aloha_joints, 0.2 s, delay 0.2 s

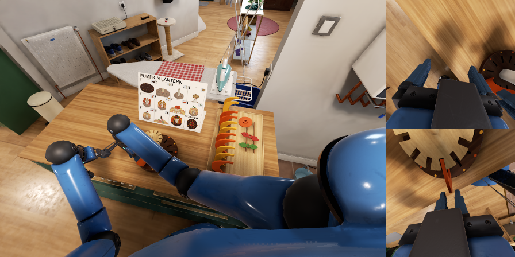R joints -38 36 76 3 -111 90, 509 131 1015, -2 4 -100, -78 -62 -1, 22. L joints 12 11 115 0 -104 0, 537 313 1029, 37 8 -93, 21 -98 0, 94. Torso joints 764. Base. Camera 102 -22 1681, 57 -18 -80, -30 -95 0
[0.210, 0.191, 2.013, 0.003, -1.821, -0.002, 1.00, -0.661, 0.620, 1.333, 0.050, -1.945, 1.578, 0.24, 0.764, 0.000, 0.000, 0.000]

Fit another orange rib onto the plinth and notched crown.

[0.209, 0.191, 2.012, 0.002, -1.821, -0.002, 1.00, -0.604, 0.503, 1.623, 0.022, -1.959, 1.641, 0.24, 0.764, 0.000, 0.000, 0.000]
